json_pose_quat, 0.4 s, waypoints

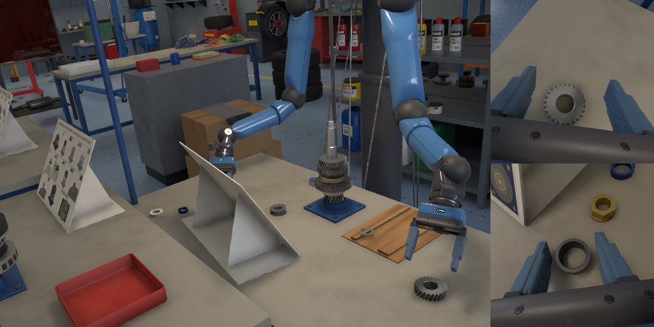R 578 -162 23, 59 49 -64, 64 -77 0, 55. L 522 645 91, 72 25 -64, 32 -95 0, 85. Base. Camera 1289 1119 695, -51 -78 -37, -81 58 -11
{"right": {"position": [0.578, -0.162, 0.023], "rotation": [0.144, -0.854, -0.306, -0.396], "gripper": 0.055}, "left": {"position": [0.522, 0.645, 0.091], "rotation": [0.070, -0.894, -0.148, -0.417], "gripper": 0.085}, "base": [0.000, 0.000, 0.000]}

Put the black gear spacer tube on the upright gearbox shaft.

{"right": {"position": [0.577, -0.161, 0.023], "rotation": [0.143, -0.854, -0.306, -0.396], "gripper": 0.027}, "left": {"position": [0.522, 0.645, 0.090]}}
